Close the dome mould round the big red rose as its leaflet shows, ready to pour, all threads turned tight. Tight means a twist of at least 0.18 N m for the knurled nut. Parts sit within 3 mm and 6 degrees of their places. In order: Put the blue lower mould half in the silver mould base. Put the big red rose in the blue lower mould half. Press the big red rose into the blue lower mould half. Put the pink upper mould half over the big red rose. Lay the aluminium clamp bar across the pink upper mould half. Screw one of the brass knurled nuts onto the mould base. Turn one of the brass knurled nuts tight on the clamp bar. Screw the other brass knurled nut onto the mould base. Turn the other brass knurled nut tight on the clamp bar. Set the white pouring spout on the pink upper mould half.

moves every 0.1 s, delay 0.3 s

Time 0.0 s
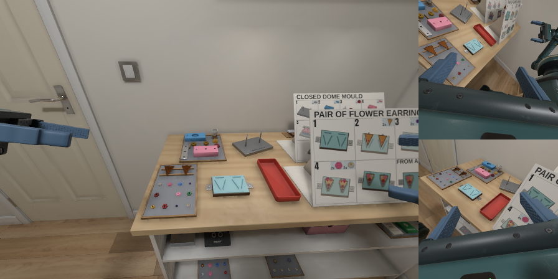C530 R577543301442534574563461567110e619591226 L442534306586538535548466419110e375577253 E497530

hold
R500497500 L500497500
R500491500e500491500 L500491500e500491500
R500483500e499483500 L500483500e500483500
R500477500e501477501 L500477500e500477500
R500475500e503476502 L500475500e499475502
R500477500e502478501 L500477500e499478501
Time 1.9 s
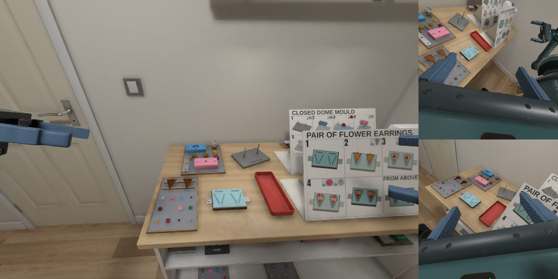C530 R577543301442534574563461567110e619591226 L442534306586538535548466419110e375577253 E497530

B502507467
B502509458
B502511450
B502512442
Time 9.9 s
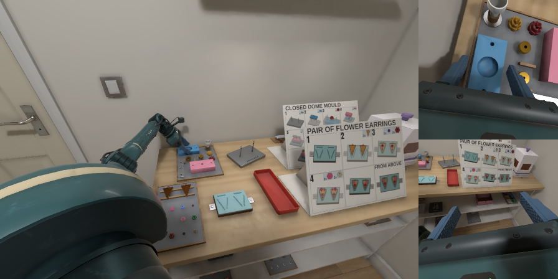C531 R607542220514534593592461500110e581590138 L472616416562577514522500402072e430578333 E544531

hold
hold
hold
hold
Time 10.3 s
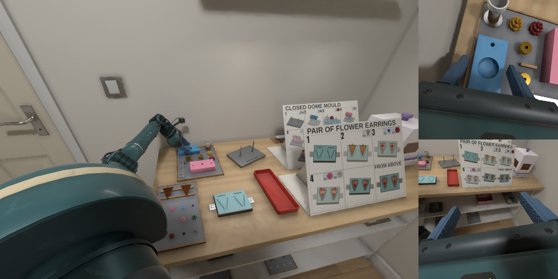C531 R607543220514534593592461500110e581590138 L472616416562577515522501402067e430579333 E544531

hold
hold
hold
L501484500
L503469499500499500500
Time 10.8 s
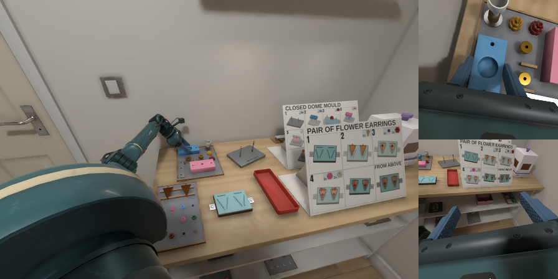C531 R607543220514534593592461500110e581590138 L472616416562577515522501402054e430579333 E544531

L514461497500497500500
L527464494499495500500
L538472492500494500500e505503501
L545481491500493499500
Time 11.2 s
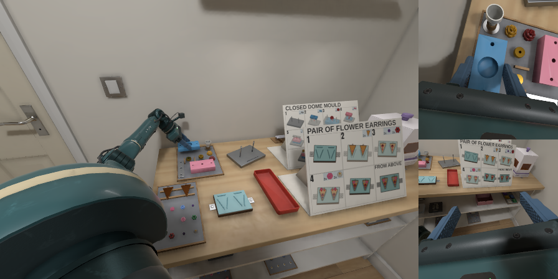C531 R607542220514534593592461500110e581590138 L474606415561577516524501403054e428576333 E544531

L549487491500493499500
L549489490500493499500
L549491490500493499500
L549493489500493499500
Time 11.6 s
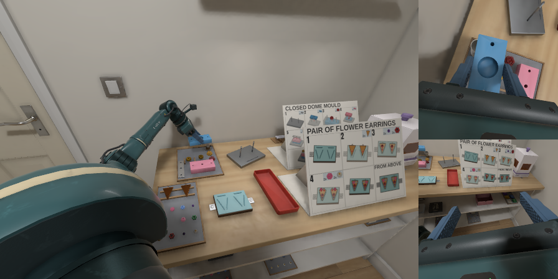C531 R607543220514534593592461500110e581590138 L493597411559578521534500406054e432578334 E544531

L550494490500493500500e527507505
L549496490500493500500e531508505
L549499489501493499500e532508503
L548501490501494499500
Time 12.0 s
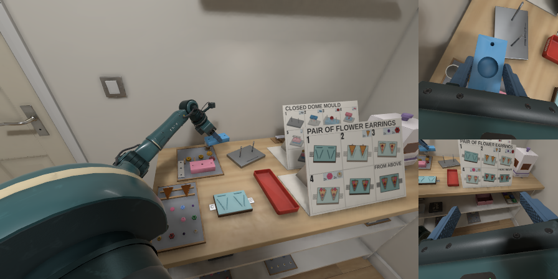C531 R607543220514534593592461500110e581590138 L514593407557577527544500410054e441580336 E544531

L541503491500495500500
L530504493500497500500
L516502496
L505500499
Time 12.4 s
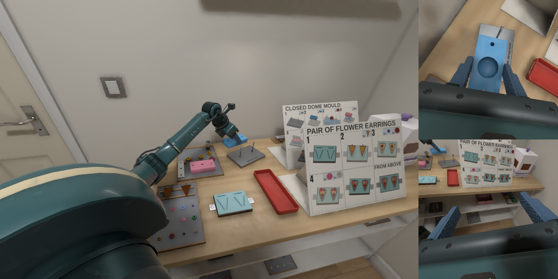C531 R607543220514534593592461500110e581590138 L534594403554577533552500414054e455583337 E544531

hold
hold
L513501507500499501500
L525502514500499502500
L524501513
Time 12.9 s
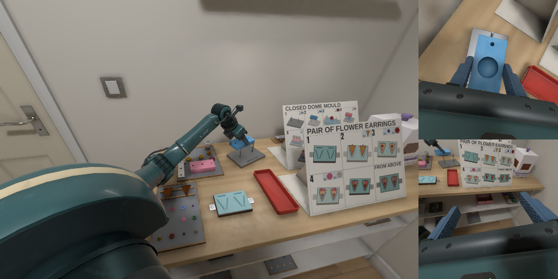C531 R607543220514534593592461500110e581590138 L539595402554577533552500415054e458584337 E544531

L514501508
L506502504
L501503501500499500500
L500503500
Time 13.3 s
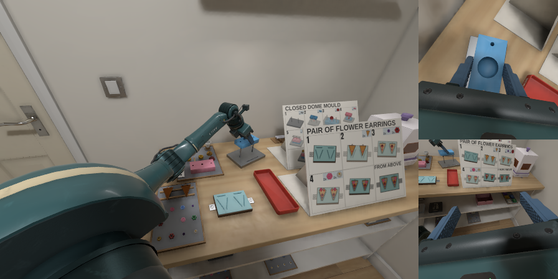C531 R607543220514534593592461500110e580590138 L547595407553578534553500415054e468580339 E544531

L500504500
L500506500
L500509500
L500518500
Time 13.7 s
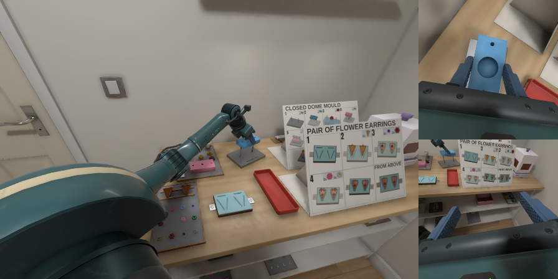C531 R607543220514534593592461500110e581590138 L548597407552578534554500416054e468580339 E544531

L500527499
L500531500
L500529500
L500520500
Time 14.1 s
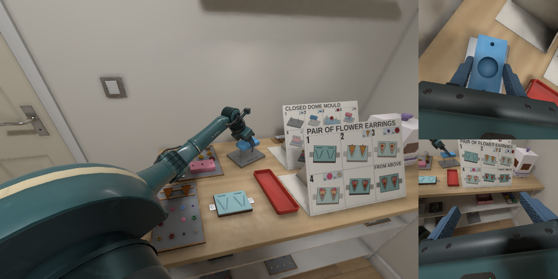C531 R607543220514534593592461500110e581590138 L548603407552578534554500416054e468583338 E544531

L500510500e502506497
hold
hold
hold
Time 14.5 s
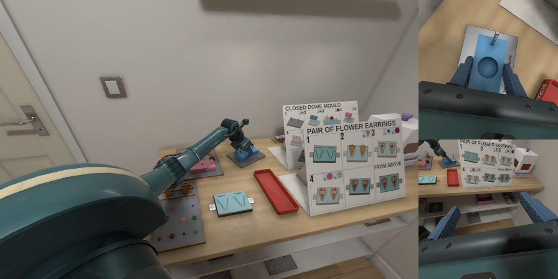C531 R607543220514534593592461500110e581590138 L548614407553578534554500416054e468586336 E544531

L500502500500500501513
hold
hold
hold
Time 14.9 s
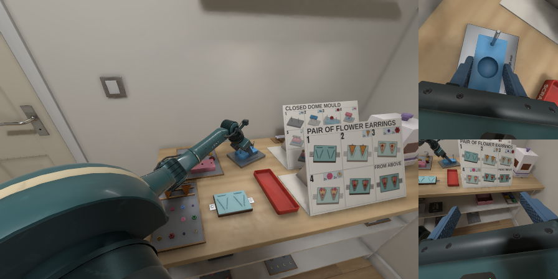C531 R607543220514534593592461500110e581590138 L548613408553578534554500416054e468587336 E544531

L498490498
L494475496
L486463495500499499500
L477460492499497499500
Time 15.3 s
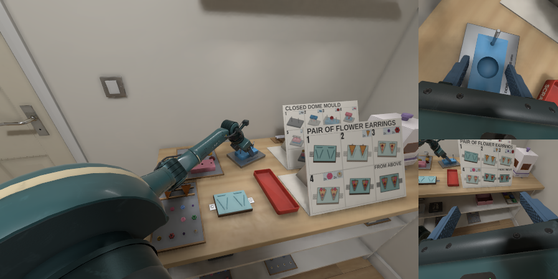C531 R607543220514534593592461500110e581590138 L548613407552578534554501416067e467586336 E544531

L465472489499495500477
L455492488500495500500e458507493
L449508488499495500500e451511487
L447516489499495500500e448508484
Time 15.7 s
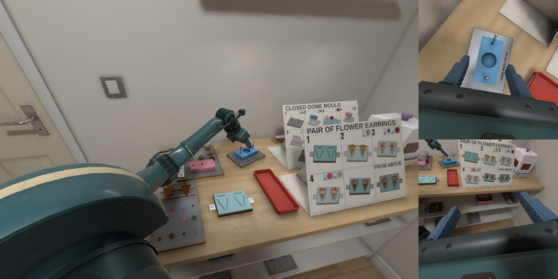C531 R607543220514534593592461500110e581590138 L538598403551578536558500418062e457584337 E544531

L446517489499495500500e447504481
L446515488499494500500
L451510489500495500500
L459505491500497500500
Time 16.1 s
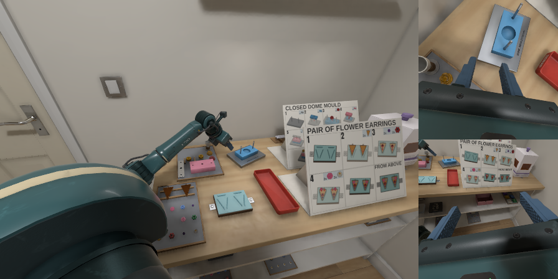C531 R607542220514534593592461500110e581590138 L515603398549578540564500423044e435587330 E544531

L472502494499498500500
L488501497
hold
L500501500
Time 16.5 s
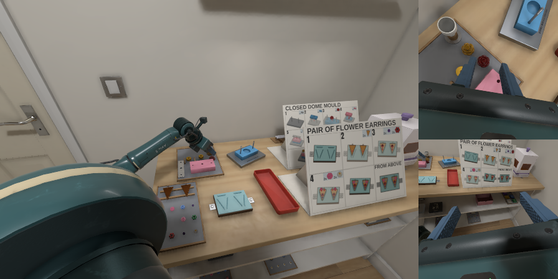C531 R607542220514534593592461500110e581590138 L498605394547578542568499427044e419584322 E544531

hold
hold
L506512506
L511523512
L513525513
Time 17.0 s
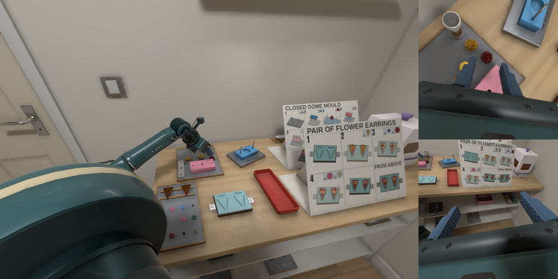C531 R607542220514534593592461500110e581590138 L497605394546578542568499427044e418584322 E544531

L511520510
L508512507
L504506504
L501503501
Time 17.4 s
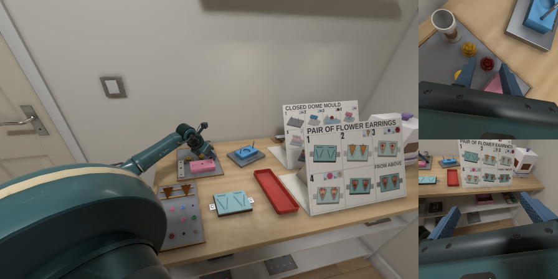C531 R607542220514534593592461500110e581590138 L502615399546578542568499427044e425588324 E544531

L500501500
hold
L500499500500500500478
hold
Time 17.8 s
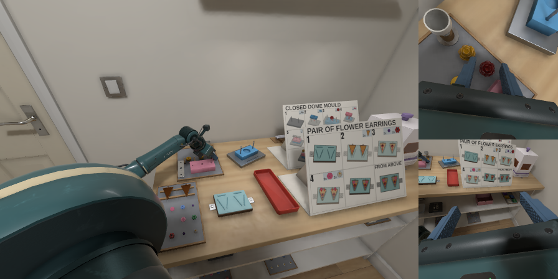C531 R607542220514534593592461500110e581590138 L503617400546578542568499427044e426589324 E544531

hold
hold
hold
hold
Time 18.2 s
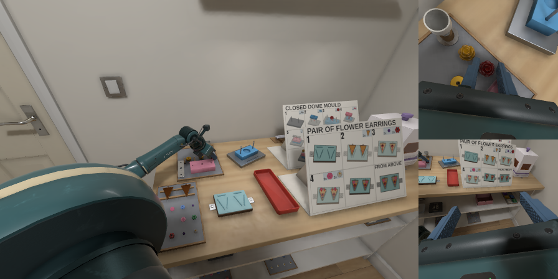C531 R607542220514534593592461500110e581590138 L503617400546578542568499427030e426589324 E544531

L503487501
L508473502500501500490e508494508
L519467503500502500500e519494514
L531468505500504500500
L539471506500505500500
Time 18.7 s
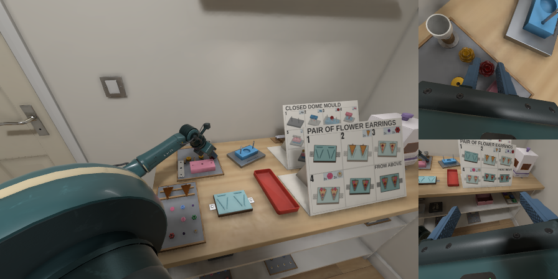C531 R607543220514534593592461500110e581590138 L505611400547578542568499426030e428588326 E544531

L542473506500505500500
L544478507500506500500
L545483507500506500500
L547491507500505500500
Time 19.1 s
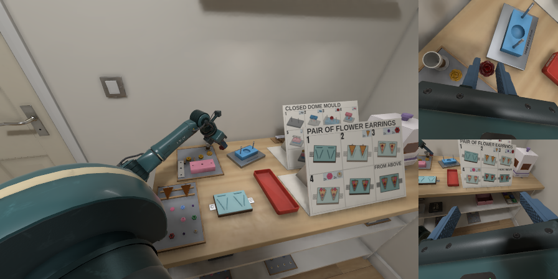C531 R607543220514534593592461500110e581590138 L523597403550578538562499421030e442585334 E544531

L546498507500505500500
L539504506501504499500
L529507505501503499500
L515506503
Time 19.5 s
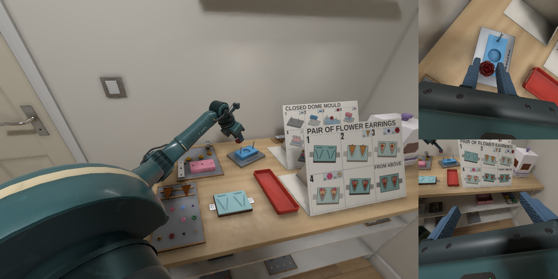C531 R607543220514534593592461500110e581590138 L540594406552579533555499417030e462580339 E544531

hold
hold
hold
L500500500
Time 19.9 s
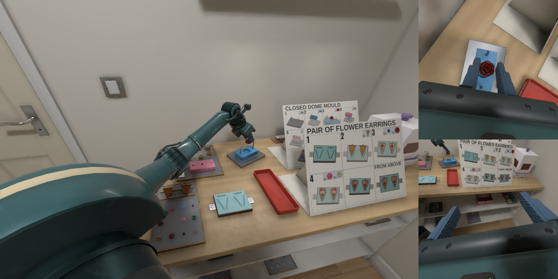C531 R607543220514534593592461500110e581590138 L548596407553578533553499415030e469579340 E544531

hold
L500506500
L499518501
L499528501e500513494
L500531500
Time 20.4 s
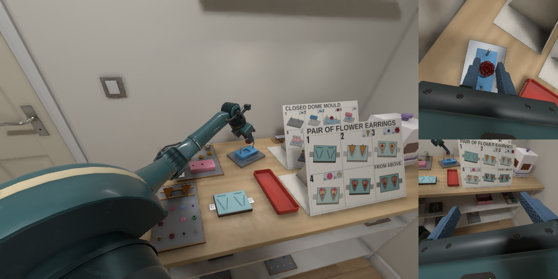C531 R607543220514534593592461500110e581590138 L548596407553578533553499415030e468579339 E544531

L500526500
L500516500
L500508500
L500505500
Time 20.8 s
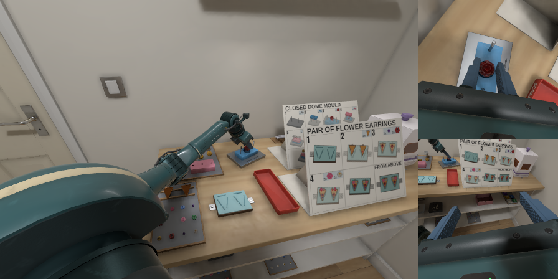C531 R607543220514534593592461500110e581590138 L548608408553578533553499415030e468584337 E544531

L499504500500500500510
hold
hold
hold
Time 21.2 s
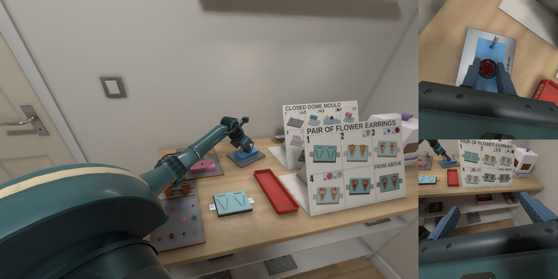C531 R607543220514534593592461500110e581590138 L548611408554578533553499415033e468585336 E544531

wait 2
L496487498
L491473495
L482466490500503500500
L471471486500506500533
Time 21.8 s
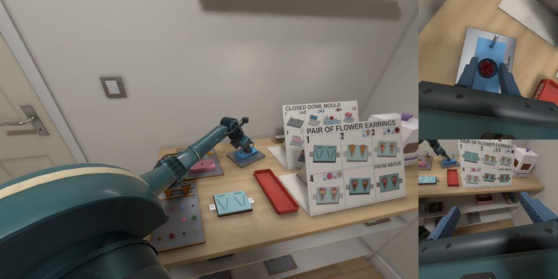C531 R607543220514534593592461500110e581590138 L547609407553578533554499416040e467585337 E544531

L462483484499507500500
L456494482499507501500e458505493
L454502482500508501500
L455507482500508500500
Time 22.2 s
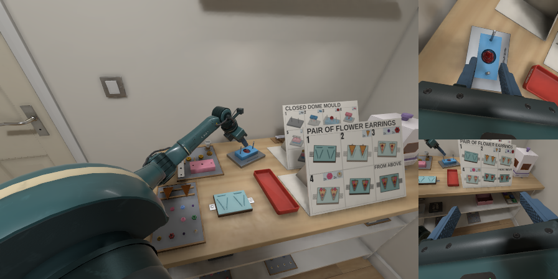C531 R607543220514534593592461500110e581590138 L535598402555578529548499412050e454583338 E544531

L454509482499508500500
L454510482499508500500
L454510482499508500500e456496479
L454509482500508501500e460496477
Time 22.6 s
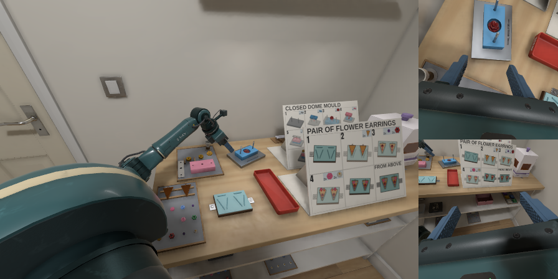C531 R607543220514534593592461500110e581590138 L515600394557578523538500407073e434584332 E544531

L454507482500508501500e465497476
L455506482499507500500e471501475
L461505485499506500500e479505477
L470503489500504501500
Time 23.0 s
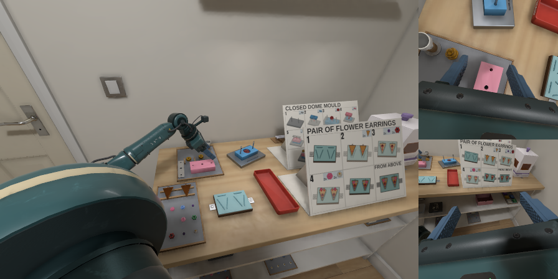C531 R607543220514534593592461500110e581590138 L496603386559579517527500404073e416582322 E544531

L483501494
hold
hold
hold
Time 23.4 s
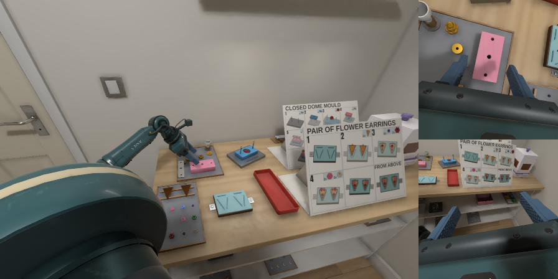C531 R607543220514534593592461500110e581590138 L483604381560579514521501402073e410584314 E544531

L508511501
L515521502
L518525503
L517522503
L513516502
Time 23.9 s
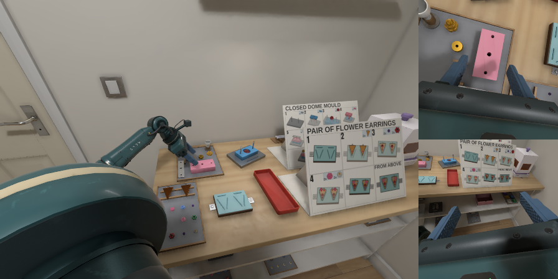C531 R607543220514534593592461500110e581590138 L485608381560579513521500402073e411585315 E544531

L507510501
L503505501
hold
L500500500500501500500
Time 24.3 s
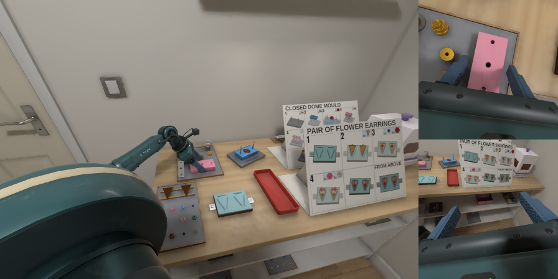C531 R607543220514534593592461500110e581590138 L491616382560579513521500402073e414587316 E544531

L500500500500501500473
hold
hold
hold
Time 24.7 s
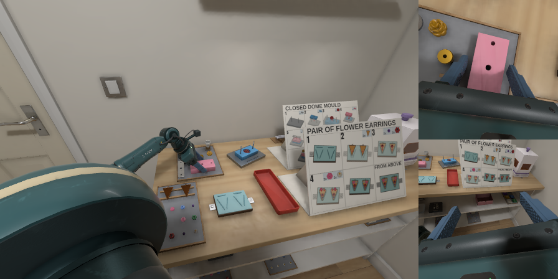C531 R607543220514534593592461500110e581590138 L492617382560579513521500402073e415587316 E544531

hold
hold
hold
hold
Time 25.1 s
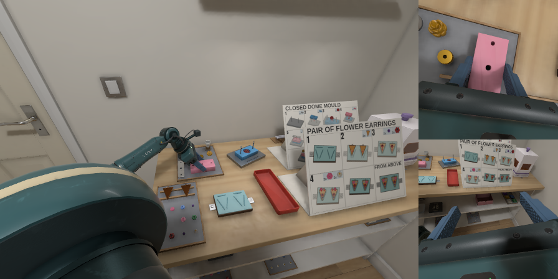C531 R607543220514534593592461500110e581590138 L492617382560579513521500402054e415587316 E544531

L504485501499499500500
L510470504
L522464510500496500500
L534467515501492500500e523491524
L541470518501490499500e532496525
L544474518500489499500e540499525
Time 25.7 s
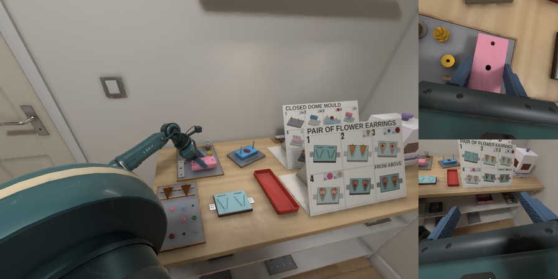C531 R607543220514534593592461500110e581590138 L495609384559580513522499402054e417583322 E544531

L545479519500489500500e546500523
L547482520501490500500e550500520
L548489520501490499500
L547497519500490499500
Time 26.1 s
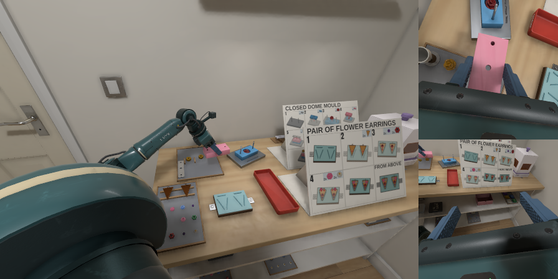C531 R607543220514534593592461500110e581590138 L513597391557580521536499407054e434582333 E544531

L541504517500492500500
L531507513501494500500
L517505506
L505502502
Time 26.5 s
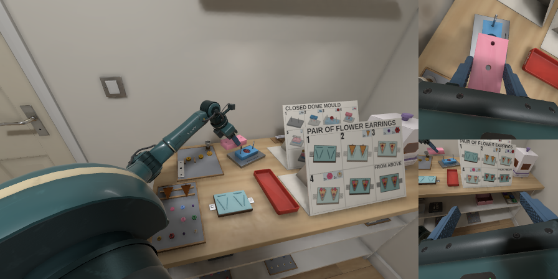C531 R607543220514534593592461500110e581590138 L533593400553580529549499413054e455581339 E544531

L500501500
hold
hold
hold
